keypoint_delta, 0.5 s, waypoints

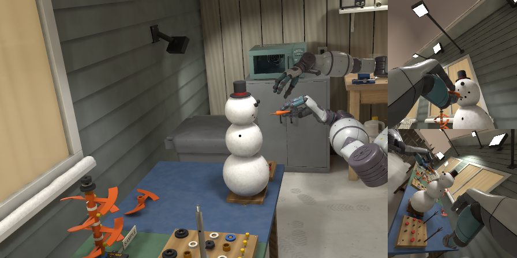R 424 559 2142, -53 83 -17, -55 -50 -67, 78, tips 21 9 153, 30 107 154, 6 107 154. L 351 533 1720, -96 22 17, 26 93 26, 1, tips 21 -42 153, 24 -72 155, 9 -56 78. Base. Camera 914, -3 32 95, 99 10 0

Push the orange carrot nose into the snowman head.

R500500500496497497501502503t500500500m500499500 L466492474489458494497467494t501492498i502508497m500500500 B500500500
